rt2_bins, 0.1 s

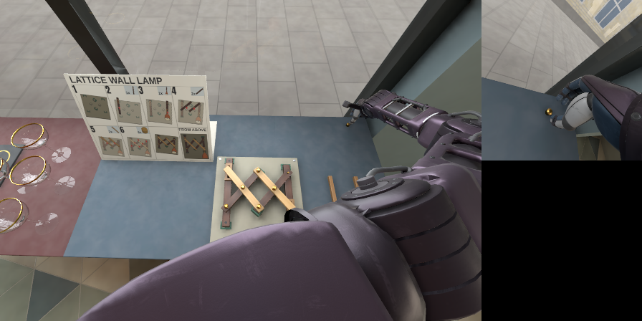R 398 -618 55, 1 -1 -100, 63 -78 2, 27, tips 12 19 104, 20 59 105, 5 59 105, -8 34 55, -18 33 50. Base. Head -22 63. Camera 109 -28 657, 42 -17 -89, -38 -92 0

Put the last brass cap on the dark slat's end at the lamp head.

0 128 126 128 129 129 127 167 128 128 128 128 128 128 128 128 128 128 128 128 128 128 128 128 128 128 128 128
